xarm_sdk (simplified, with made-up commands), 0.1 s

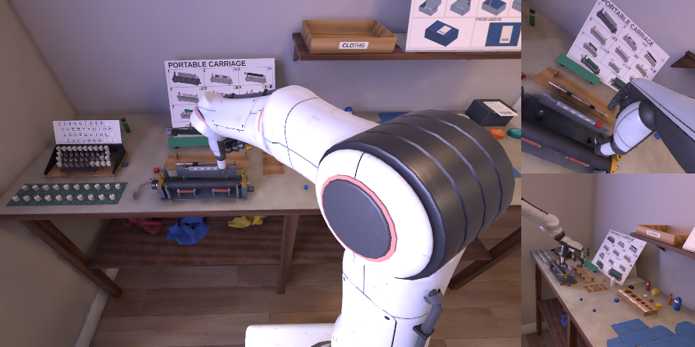R 623 255 94, 5 0 -100, 100 -5 5, 43, tips 24 24 173, 20 116 177, 9 62 105, -14 57 94, -30 55 85. Base. Camera 23 156 628, 71 -2 -71, -2 -100 0
arm.set_servo_cartesian([623.5, 254.8, 93.9, 177.4, 0.0, 87.1])
arm.set_gripper_position(271)
arm.move_thumb(24.1, 24.4, 172.5)
arm.move_index(20.4, 116.4, 176.9)
arm.move_middle(8.6, 61.8, 105.4)
arm.move_ring(-13.8, 57.0, 93.7)
arm.move_little(-30.2, 55.5, 84.8)
base.move(0.0, 0.0, 0.0)

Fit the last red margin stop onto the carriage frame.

arm.set_servo_cartesian([623.3, 254.7, 94.0, 177.4, 0.0, 87.1])
arm.set_gripper_position(582)
arm.move_thumb(23.1, -13.6, 176.5)
arm.move_index(20.9, 143.2, 177.5)
arm.move_middle(8.6, 61.8, 105.6)
arm.move_ring(-13.9, 57.1, 93.2)
arm.move_little(-29.7, 55.8, 85.0)
